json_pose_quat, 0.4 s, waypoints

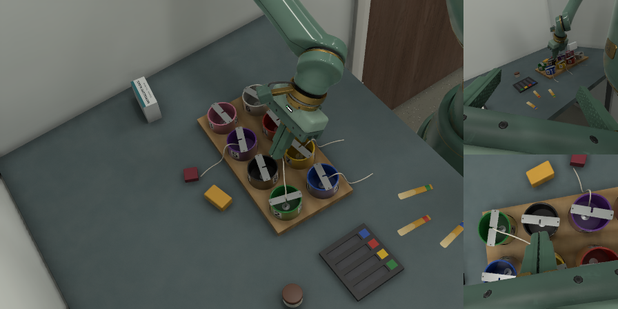R 341 -412 75, 39 -31 -87, -63 -77 -1, 1. L 250 112 231, 28 -96 -7, -87 -23 -43, 110. Camera 963 -206 1043, -51 -25 -83, -30 95 -10
{"right": {"position": [0.341, -0.412, 0.075], "rotation": [0.082, 0.910, -0.326, 0.243], "gripper": 0.001}, "left": {"position": [0.250, 0.112, 0.231], "rotation": [0.275, 0.476, -0.558, 0.622], "gripper": 0.110}}

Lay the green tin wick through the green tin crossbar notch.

{"right": {"gripper": 0.020}}
